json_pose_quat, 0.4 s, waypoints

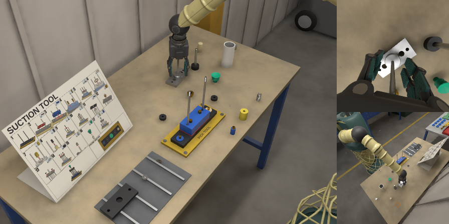R 897 -312 48, 0 0 -100, -92 -39 0, 56. Base. Camera 501 951 1058, 24 -68 -69, -94 -34 1
{"arm": {"position": [0.897, -0.312, 0.048], "rotation": [0.001, 0.834, -0.551, -0.001], "gripper": 0.056}, "base": [0.000, 0.000, 0.000]}

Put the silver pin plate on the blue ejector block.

{"arm": {"position": [0.897, -0.311, 0.035], "rotation": [0.000, 0.831, -0.556, -0.001]}}
